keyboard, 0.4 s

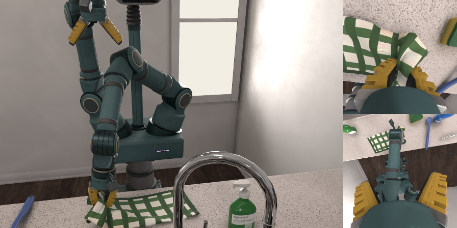R -213 104 835, 0 100 0, -98 0 -19, 87. L -207 563 721, -9 99 -9, -93 -12 -35, 3. Camera 625, 0 35 94, 100 0 0

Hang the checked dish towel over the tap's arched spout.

L> d8 r90 s16 k10 q9 j10
